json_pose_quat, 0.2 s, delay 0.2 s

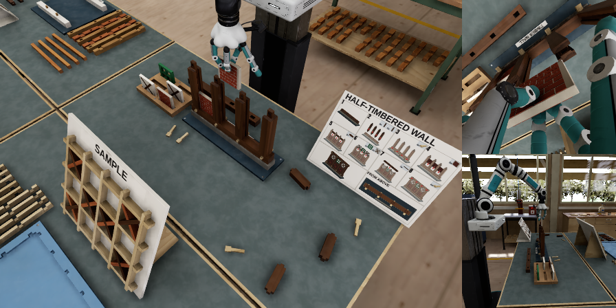R 535 244 379, 0 0 -100, 100 0 0, 9, tips 0 -13 147, 96 -31 143, 7 10 146, -7 10 147, -96 -31 143. Base. Camera 1117 806 1007, -43 -41 -81, -68 73 -1
{"arm": {"position": [0.535, 0.244, 0.379], "rotation": [0.002, 0.708, 0.706, -0.001], "gripper": 0.009, "thumb": [0.000, -0.013, 0.147], "index": [0.096, -0.031, 0.143], "middle": [0.007, 0.010, 0.146], "ring": [-0.007, 0.010, 0.147], "little": [-0.096, -0.031, 0.143]}, "base": [0.000, 0.000, 0.000]}

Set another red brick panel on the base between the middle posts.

{"arm": {"position": [0.535, 0.245, 0.350], "rotation": [0.014, 0.705, 0.709, -0.013], "gripper": 0.000, "thumb": [0.000, -0.001, 0.140], "index": [0.100, -0.032, 0.140], "middle": [0.004, 0.002, 0.141], "ring": [-0.004, 0.000, 0.142], "little": [-0.100, -0.033, 0.140]}}
